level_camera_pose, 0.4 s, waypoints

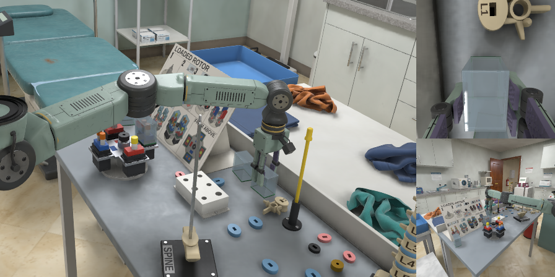R 223 735 1153, 0 100 0, -84 0 -55, 40. Base. Camera 788, 4 48 88, 100 -8 0
R556684538500600500416500445040 B500500500

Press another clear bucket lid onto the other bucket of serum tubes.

R556675538500600500416500445029
